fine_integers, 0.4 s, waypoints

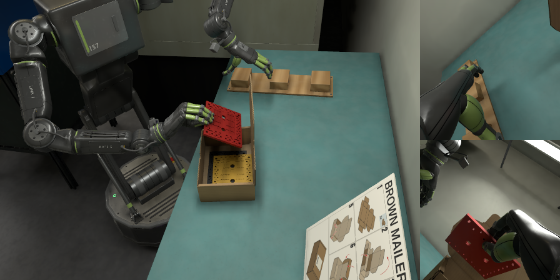R 539 95 1008, 59 76 -28, -3 36 93, 0, tips 17 39 123, 21 55 126, 3 52 125, -12 49 121, -27 49 109. L 413 364 960, 0 -1 -100, -79 -61 1, 96, tips 15 36 106, 21 -130 107, 4 -130 108, -12 -131 105, -30 -124 85. Base. Camera 1219 -333 1690, -61 38 -69, 61 78 -11
53855,9502,100773,4437,21195,14641,0,1660,3915,12289,2081,5540,12616,312,5222,12474,-1222,4928,12098,-2715,4913,10850,41279,36365,95965,28123,-13844,-12,9600,1479,3638,10643,2117,-12973,10684,395,-13000,10796,-1247,-13096,10457,-3034,-12408,8458,0,0,0

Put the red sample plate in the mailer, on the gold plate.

60219,6760,100311,4575,22718,13348,0,1484,7540,10271,1854,2554,11007,451,4159,11857,-1142,4454,11899,-2721,4925,10915,41280,36363,95966,28125,-13847,-19,9600,1492,3668,10593,2115,-12957,10694,396,-12980,10781,-1242,-13077,10486,-3057,-12492,8328,0,-2,1
